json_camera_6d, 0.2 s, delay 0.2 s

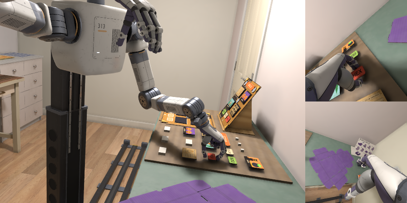R -37 -143 655, -10 96 26, 82 23 -52, 96, tips 15 -12 123, 21 106 124, 4 106 125, -13 107 122, -28 104 102. L 250 230 1112, -10 96 26, -99 -13 10, 38, tips 15 -21 124, 24 -73 125, 6 -74 125, -10 -40 65, -21 -39 58. Base. Camera 517, 10 -96 -26
{"right": {"position": [-0.037, -0.143, 0.655], "rotation": [0.564, -0.162, 0.809, 0.819, 0.232, -0.525], "gripper": 0.096, "thumb": [0.015, -0.012, 0.123], "index": [0.021, 0.106, 0.124], "middle": [0.004, 0.106, 0.125], "ring": [-0.013, 0.107, 0.122], "little": [-0.028, 0.104, 0.102]}, "left": {"position": [0.250, 0.230, 1.112], "rotation": [-0.129, 0.248, -0.960, -0.987, -0.127, 0.100], "gripper": 0.038, "thumb": [0.015, -0.021, 0.124], "index": [0.024, -0.073, 0.125], "middle": [0.006, -0.074, 0.125], "ring": [-0.010, -0.040, 0.065], "little": [-0.021, -0.039, 0.058]}, "base": [0.000, 0.000, 0.000]}

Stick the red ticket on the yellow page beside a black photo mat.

{"right": {"position": [-0.036, -0.143, 0.655], "rotation": [0.565, -0.163, 0.809, 0.819, 0.231, -0.525], "gripper": 0.096, "thumb": [0.015, -0.012, 0.123], "index": [0.021, 0.106, 0.124], "middle": [0.004, 0.106, 0.125], "ring": [-0.013, 0.107, 0.122], "little": [-0.028, 0.104, 0.102]}, "left": {"position": [0.250, 0.230, 1.112], "rotation": [-0.129, 0.248, -0.960, -0.987, -0.127, 0.100], "gripper": 0.032, "thumb": [0.015, -0.023, 0.124], "index": [0.024, -0.072, 0.125], "middle": [0.006, -0.072, 0.125], "ring": [-0.010, -0.040, 0.066], "little": [-0.022, -0.039, 0.059]}, "base": [0.000, 0.000, 0.000]}
